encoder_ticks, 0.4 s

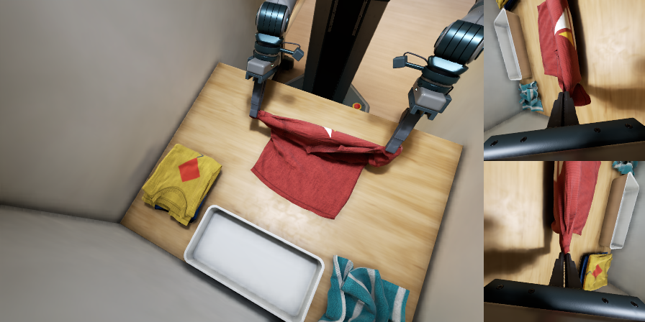R joints -22 -6 -6 128 -13 -71 -80, 419 -195 109, 57 -7 -82, 81 -12 58, 4. L joints -12 18 -19 131 2 -79 -72, 450 195 148, 57 -9 -82, -81 12 -58, 2. Torso joints 931. Camera 789 -23 812, -27 -21 -94, -31 94 -12
1793,1979,1975,3502,1896,1241,1136,4,1909,2253,1836,3542,2076,1144,1228,2,931

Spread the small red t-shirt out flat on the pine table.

1740,1975,1970,3471,1892,1259,1147,1,1812,2272,1830,3507,2062,1207,1241,0,931
